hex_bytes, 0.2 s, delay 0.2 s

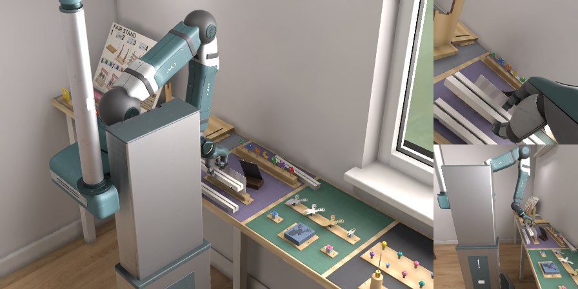R -10 1325 1900, -1 100 6, 74 -3 67, 11, tips 16 28 124, 16 64 125, 6 44 63. Base. Camera 2245, 0 54 84, 100 1 0

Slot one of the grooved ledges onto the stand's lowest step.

800800800800800800FFF800800800800800800800800800B11800800
